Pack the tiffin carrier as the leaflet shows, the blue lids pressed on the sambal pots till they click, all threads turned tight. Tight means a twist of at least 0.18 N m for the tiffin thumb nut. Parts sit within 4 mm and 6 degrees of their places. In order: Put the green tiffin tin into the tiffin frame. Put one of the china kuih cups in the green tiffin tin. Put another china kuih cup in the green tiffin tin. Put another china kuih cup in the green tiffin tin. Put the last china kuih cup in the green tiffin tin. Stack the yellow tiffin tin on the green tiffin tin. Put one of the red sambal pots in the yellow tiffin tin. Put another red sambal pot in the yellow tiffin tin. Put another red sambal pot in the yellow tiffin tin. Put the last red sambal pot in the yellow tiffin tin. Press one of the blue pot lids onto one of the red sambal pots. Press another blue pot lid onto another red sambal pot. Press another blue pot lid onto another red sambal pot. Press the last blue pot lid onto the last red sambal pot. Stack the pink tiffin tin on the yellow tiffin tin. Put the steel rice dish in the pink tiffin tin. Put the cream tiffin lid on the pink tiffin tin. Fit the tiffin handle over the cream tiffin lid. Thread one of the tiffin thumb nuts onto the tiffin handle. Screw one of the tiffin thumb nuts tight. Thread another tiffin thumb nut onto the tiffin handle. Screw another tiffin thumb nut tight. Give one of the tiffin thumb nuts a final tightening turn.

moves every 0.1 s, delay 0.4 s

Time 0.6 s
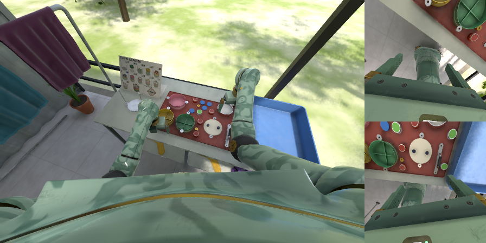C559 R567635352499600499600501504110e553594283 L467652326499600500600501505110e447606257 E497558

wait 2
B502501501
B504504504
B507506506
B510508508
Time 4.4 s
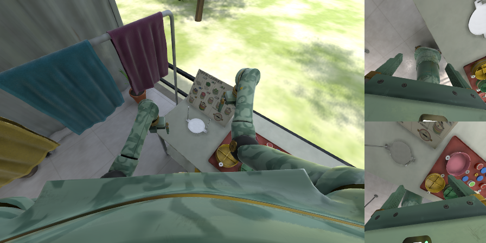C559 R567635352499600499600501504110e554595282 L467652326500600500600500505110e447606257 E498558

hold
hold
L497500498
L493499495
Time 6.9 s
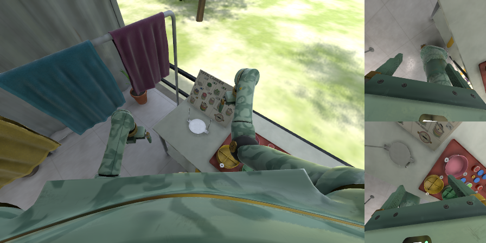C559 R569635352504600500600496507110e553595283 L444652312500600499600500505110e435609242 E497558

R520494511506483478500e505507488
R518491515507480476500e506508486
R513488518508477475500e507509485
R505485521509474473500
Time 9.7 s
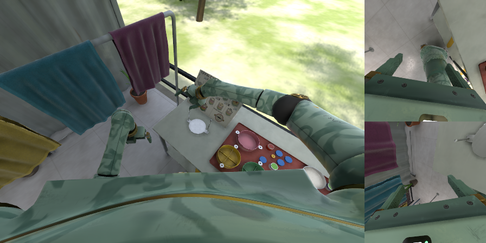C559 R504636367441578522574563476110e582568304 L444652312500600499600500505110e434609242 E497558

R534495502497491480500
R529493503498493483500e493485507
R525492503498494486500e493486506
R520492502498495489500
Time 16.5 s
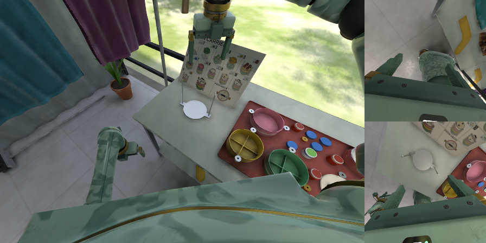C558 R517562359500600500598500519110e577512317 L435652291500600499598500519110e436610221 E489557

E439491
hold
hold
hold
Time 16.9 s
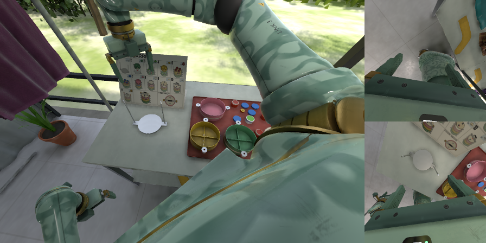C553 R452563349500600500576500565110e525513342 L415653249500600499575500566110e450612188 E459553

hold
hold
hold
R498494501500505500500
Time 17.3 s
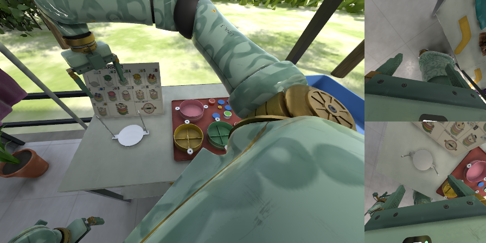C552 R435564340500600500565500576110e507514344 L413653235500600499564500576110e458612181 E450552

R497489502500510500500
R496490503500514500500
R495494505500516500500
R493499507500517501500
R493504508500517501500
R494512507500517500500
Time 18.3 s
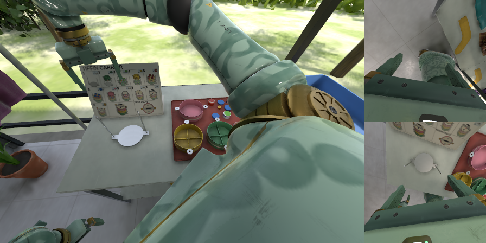C552 R431561343500600500585500552110e504510341 L413653235500600499564500577110e458612181 E450552

R508542501500512501500
R505535500500507500500
R503526499500504500500
R501514499
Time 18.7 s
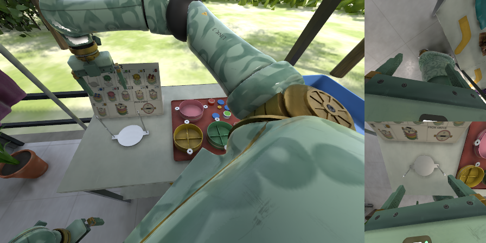C552 R431574345500600500595500530110e504516343 L413654235500600499564500577110e458612181 E450552

hold
hold
hold
hold
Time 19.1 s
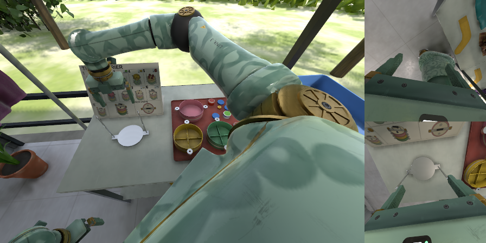C552 R433589345500600500598500518110e505523345 L413653235500600499564500577110e458612181 E450552

hold
hold
R501499500
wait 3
R504490499
R508482498
R517481497500501500500
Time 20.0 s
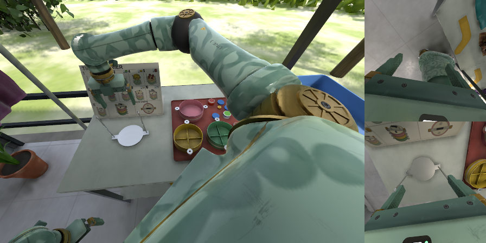C552 R433590345500600500598500518110e505523345 L413653235500600499564500577110e458612181 E450552

R526486495499502500500
R535494495
R543503495500502500460
R549509495500502499460
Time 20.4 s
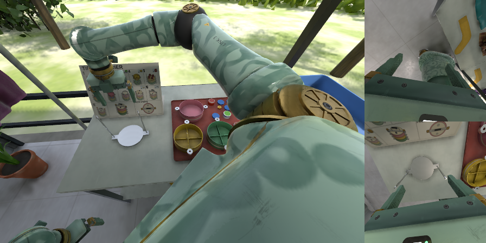C552 R436585345500600500598500518110e507521346 L413654235500600499564500577110e458612181 E450552

R551513495500501499460
R552516495499500499460
R552517496499501499467
R552517496
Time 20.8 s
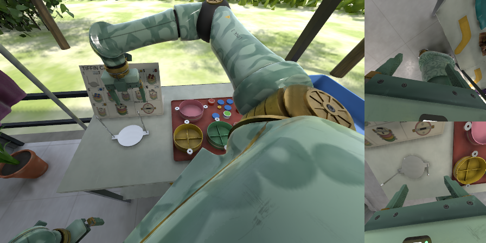C552 R452584343499600500599501515077e521518350 L413654235500600499564500577110e458612181 E450552

R552519495
R551519495
R551519495
R550519496500501500500
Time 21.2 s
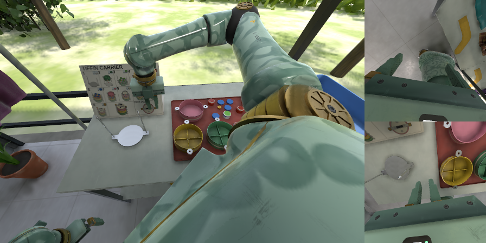C552 R473590341500600500599500514020e541521353 L413654235500600499564500577110e458612181 E450552

R550520496
R550521496500501499500
R549522496
R547523496500501499500
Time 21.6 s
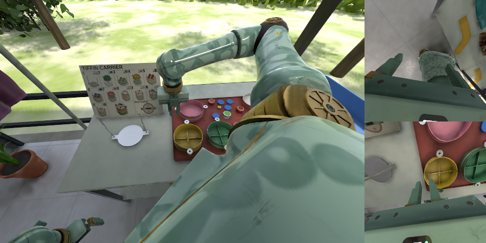C552 R495598339500600500599500513020e563528351 L413654235500600499564500577110e458612181 E450552

R544525496
R538529496500502499500
R529530497
R518528498
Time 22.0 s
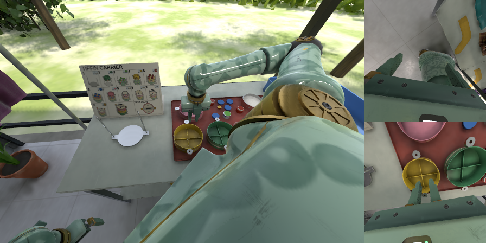C552 R516608338500600500599500512020e585536340 L413653235500600499564500577110e458612181 E450552

R509523499500501500500
R504513499
R501504500
R500500500
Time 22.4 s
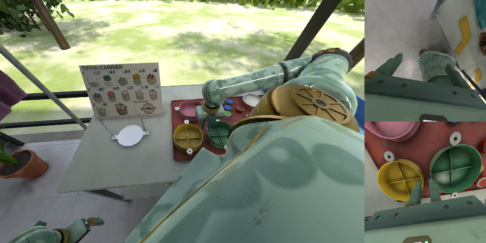C552 R531620336500600499600500510020e598539329 L413653235500600499564500577110e457612181 E450552

hold
R501500500
R503505497500501499500e499497503
R506511495e496496505
R505514496e495496506
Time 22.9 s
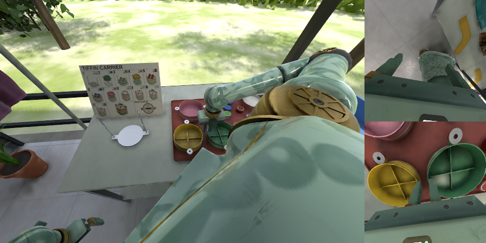C552 R533625336500600499600500509020e598539329 L413653235500600499564500577110e458612181 E450552

R502514499
R500514500
R500512500
R500507499
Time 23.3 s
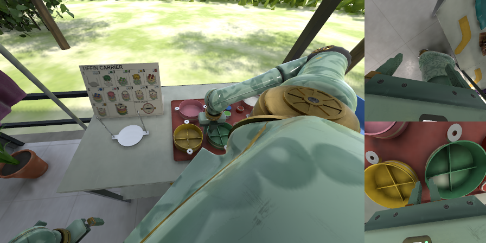C552 R534628335501600499600499508020e597538330 L413653235500600499564500577110e458612181 E450552

hold
R500500500
R500499500500500500481
hold
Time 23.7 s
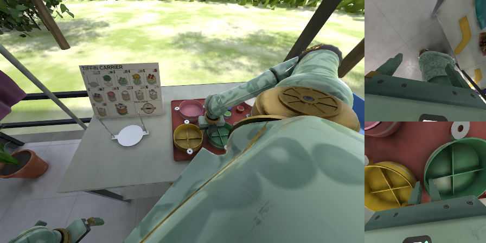C552 R535634335501600499600499508020e594538333 L413654235500600499564500577110e458612181 E450552

hold
hold
hold
hold
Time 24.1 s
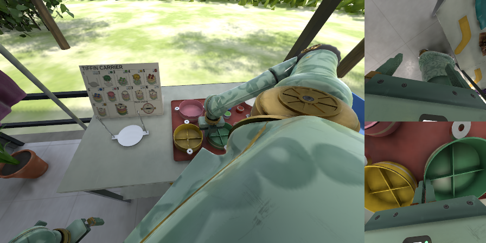C552 R535634335501600499600499508003e593538334 L413654235500600499564500577110e458612181 E450552

R500486500
R499471500
R493462499500497500500
R485460499500493500500
R472463500500488499500
R461468501500483499500
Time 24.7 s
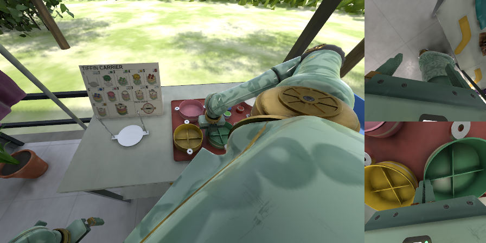C552 R534630335501600499600499508003e595537332 L413654235500600499564500577110e458612180 E450552

R455471501500480500500
R455475500500480500500
R455475498500481500500
R455475498500481500500
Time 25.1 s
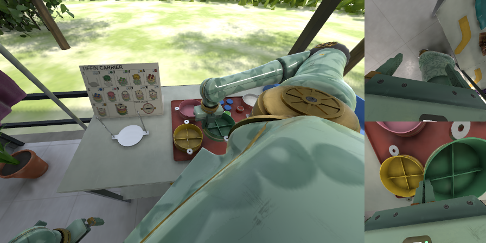C552 R526614335501600499598499521003e595536332 L413653235500600499564500577110e457612181 E450552

R455473497501481501500
R455471496501481501500
R455470495500481500500
R454469494500481500500
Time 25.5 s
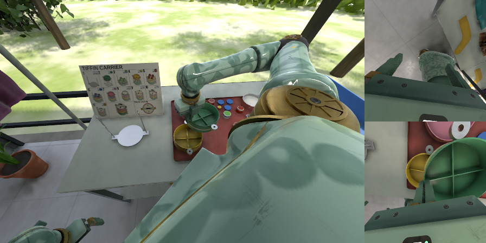C552 R506603335501600499587499549003e579536344 L413653235500600499564500577110e458612181 E450552

R453468494501481500500
R455468493501481500500e452480503
R457472492500481500500
R458477492500481500500
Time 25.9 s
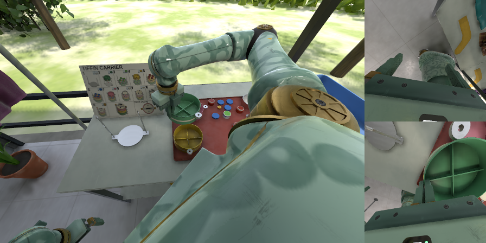C552 R487591333501600499570500572003e559532352 L413653235500600499564500577110e458612181 E450552

R459484492501481501500
R461490492501481501500
R463496492501481500500
R465502492501481500500
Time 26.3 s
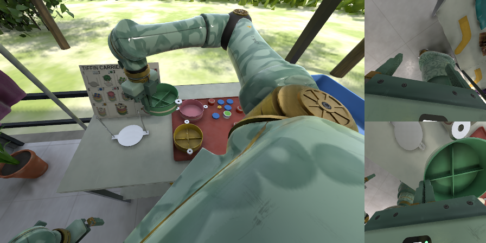C552 R467579330501600499546501589003e538524354 L413653235500600499564500577110e458612181 E450552

R466507491501481501500
R467511492501481501500
R469515493501482500500
R472517493501484500500
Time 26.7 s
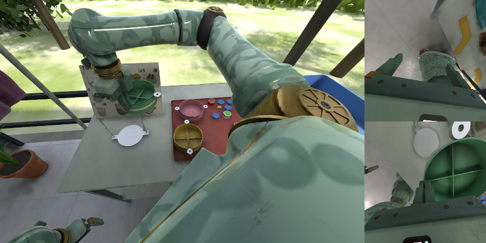C552 R450575326501600499519500598003e521523351 L413653235500600499564500577110e458612181 E450552

R482519496501489501500
R492519499501495501500
R499512501
hold
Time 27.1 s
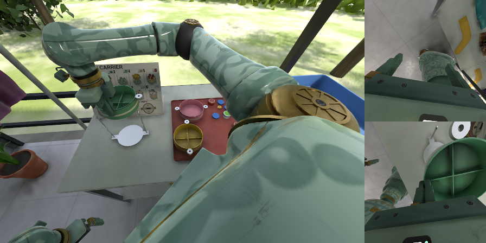C552 R436581323501600499491501600003e506528346 L413653235500600499564500577110e458612181 E450552

hold
hold
R501510499
R500520498500499500500
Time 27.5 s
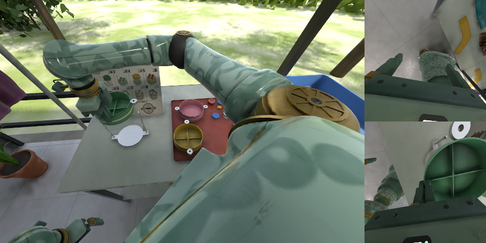C552 R433587322500600499483501599003e502534344 L413653235500600499564500577110e458612181 E450552

R500521499
R500515500
R501511500
R501508500
R501506500
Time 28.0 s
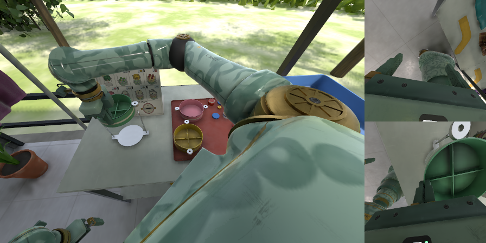C552 R433591321500600499483501598003e502536344 L413653235500600499564500577110e458612181 E450552

R500505500
R500505500
R500504499
R501502499
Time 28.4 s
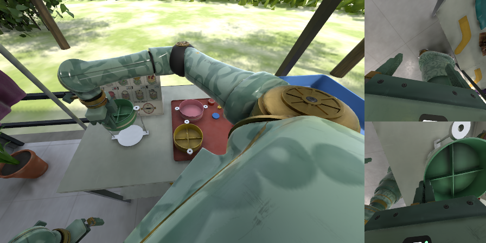C552 R433597321500600499482501598003e502540344 L413653235500600499564500577110e458612181 E450552

hold
R500499500
hold
R500499500
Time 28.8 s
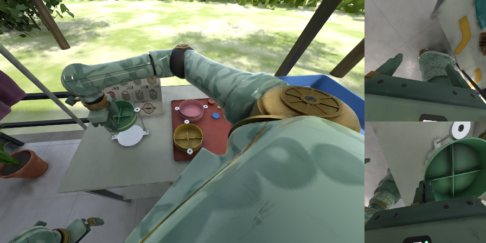C552 R433600321500600499483501598003e502542344 L413653235500600499564500577110e458612181 E450552

R501502500
R501505500
R500507500
R500506500
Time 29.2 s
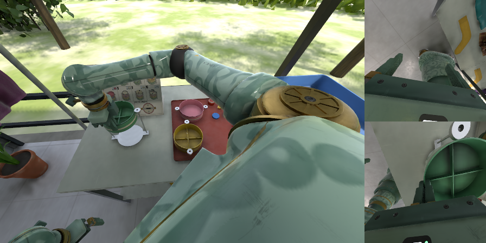C552 R433600321500600499483501598003e502542344 L413653235500600499564500577110e458612181 E450552

R500504499
R500503499
hold
hold
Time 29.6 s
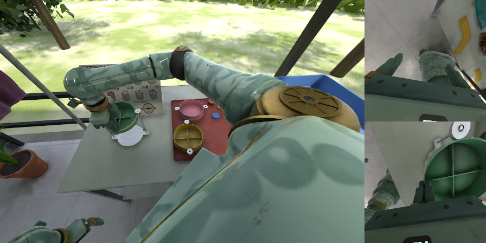C552 R433602322501600500483500598003e502543344 L413653235500600499564500577110e458612181 E450552

R500499499
R500498499
R501498500
R502498501
hold
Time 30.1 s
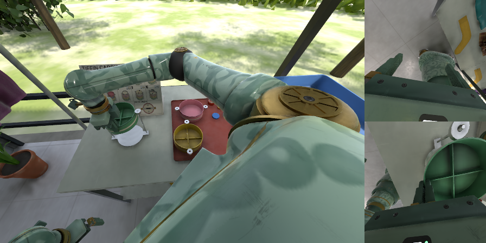C552 R433603322501600501483500598003e501543343 L413653235500600499564500577110e458612181 E450552

R501500500
R501502500501499500500
R500503500
R500502501
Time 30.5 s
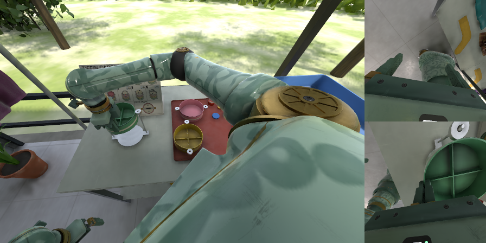C552 R433603321500600499483501598003e502544344 L413653235500600499564500577110e458612181 E450552

hold
hold
R500502499500500502500
R500505499500500503500
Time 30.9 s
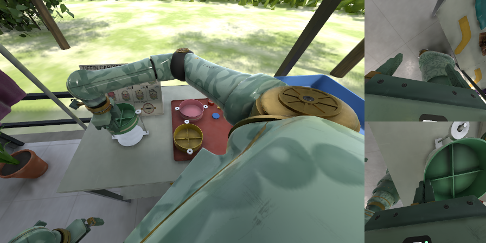C552 R433604321500600499482501598003e502544344 L413653235500600499564500577110e458612181 E450552

R500510499
R500515499500500501500
R500522499
R500527500
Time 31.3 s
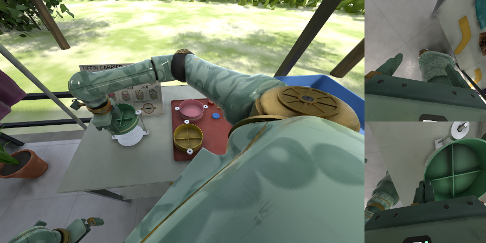C552 R433605321499600499482501598003e503545344 L413653235500600499564500577110e458612181 E450552

R500532500
R500534500
R501533500
R501528500
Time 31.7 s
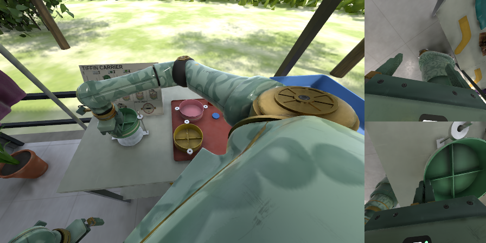C552 R433613321498600498482501598003e503549343 L413653235500600499564500577110e458612181 E450552

R501522500
R500515499
R500507500
R500502500
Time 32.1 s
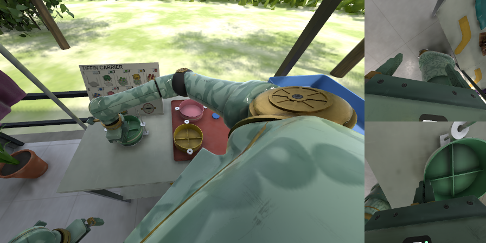C552 R433627321498600498482501598003e503558341 L413653235500600499564500577110e458612181 E450552

hold
hold
R500500500500500500515
hold
